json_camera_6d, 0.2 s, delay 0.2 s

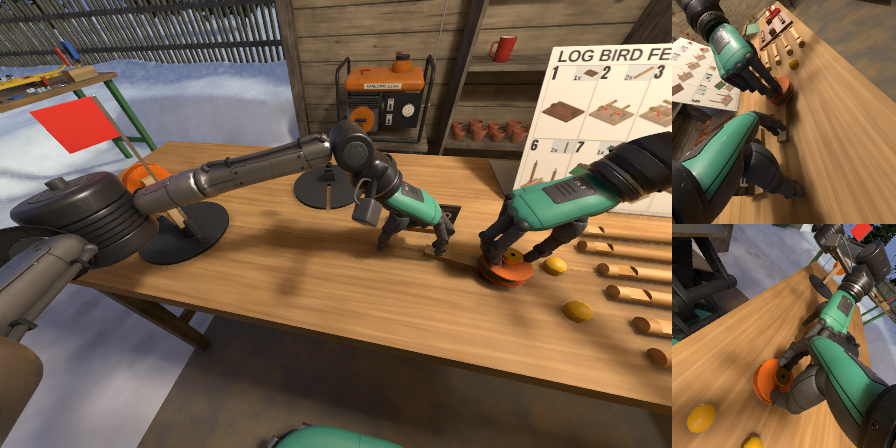R 283 50 358, 6 71 71, -99 -2 10, 36, tips 15 21 124, 24 73 125, 6 72 125, -10 41 62, -22 40 56. L 136 42 413, 7 69 72, -100 1 9, 87, tips 15 4 125, 24 -97 125, 6 -98 125, -10 -40 66, -21 -40 59. Base. Head 11 30. Camera 360, -6 -69 -72
{"right": {"position": [0.283, 0.050, 0.358], "rotation": [-0.088, 0.708, -0.701, -0.994, -0.022, 0.103], "gripper": 0.036, "thumb": [0.015, 0.021, 0.124], "index": [0.024, 0.073, 0.125], "middle": [0.006, 0.072, 0.125], "ring": [-0.010, 0.041, 0.062], "little": [-0.022, 0.040, 0.056]}, "left": {"position": [0.136, 0.042, 0.413], "rotation": [-0.056, 0.722, -0.689, -0.996, 0.010, 0.091], "gripper": 0.087, "thumb": [0.015, 0.004, 0.125], "index": [0.024, -0.097, 0.125], "middle": [0.006, -0.098, 0.125], "ring": [-0.010, -0.040, 0.066], "little": [-0.021, -0.040, 0.059]}, "base": [0.000, 0.000, 0.000], "head": [0.198, 0.516]}

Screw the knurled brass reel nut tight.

{"right": {"position": [0.282, 0.050, 0.358], "rotation": [0.772, 0.419, -0.479, -0.634, 0.574, -0.519], "gripper": 0.036, "thumb": [0.015, 0.021, 0.124], "index": [0.024, 0.073, 0.125], "middle": [0.006, 0.072, 0.125], "ring": [-0.010, 0.041, 0.065], "little": [-0.021, 0.040, 0.059]}, "left": {"position": [0.134, 0.044, 0.416], "rotation": [-0.056, 0.719, -0.693, -0.997, 0.000, 0.081], "gripper": 0.086, "thumb": [0.015, 0.004, 0.124], "index": [0.024, -0.098, 0.125], "middle": [0.006, -0.096, 0.127], "ring": [-0.010, -0.040, 0.066], "little": [-0.021, -0.040, 0.058]}, "base": [0.000, 0.000, 0.000], "head": [0.196, 0.517]}
